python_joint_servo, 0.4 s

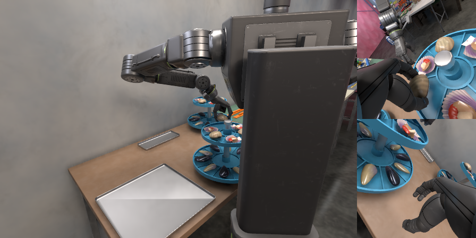R joints 71 55 -120 121 -149 25 -148, 352 -118 132, 0 0 -100, 43 90 0, 49, tips 13 9 104, 20 70 105, 5 70 105, -8 34 55, -18 33 50. L joints 69 61 -100 135 65 -41 -5, 315 96 228, 0 1 -100, -14 99 1, 36, tips 12 -15 104, 20 -64 105, 5 -64 105, -9 -35 47, -18 -35 43. Torso joints 909. Base. Camera -565 217 566, 93 9 -35, 8 -100 -5
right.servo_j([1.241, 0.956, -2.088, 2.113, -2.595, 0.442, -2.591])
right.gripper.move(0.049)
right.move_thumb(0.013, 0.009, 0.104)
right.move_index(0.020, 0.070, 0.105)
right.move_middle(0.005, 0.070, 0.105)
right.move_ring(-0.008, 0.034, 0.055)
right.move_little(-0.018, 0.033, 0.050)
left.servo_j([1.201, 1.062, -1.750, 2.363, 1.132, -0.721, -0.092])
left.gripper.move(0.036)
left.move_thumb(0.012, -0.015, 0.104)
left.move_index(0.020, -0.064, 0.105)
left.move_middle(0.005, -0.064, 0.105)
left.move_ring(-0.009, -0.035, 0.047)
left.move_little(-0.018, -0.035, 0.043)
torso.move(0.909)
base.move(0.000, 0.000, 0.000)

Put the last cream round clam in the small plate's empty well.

right.servo_j([1.241, 0.956, -2.089, 2.111, -2.594, 0.440, -2.591])
left.servo_j([1.155, 1.053, -1.749, 2.353, 1.034, -0.701, -0.010])
left.gripper.move(0.021)
left.move_thumb(0.013, -0.025, 0.103)
left.move_index(0.019, -0.057, 0.104)
left.move_middle(0.005, -0.059, 0.103)
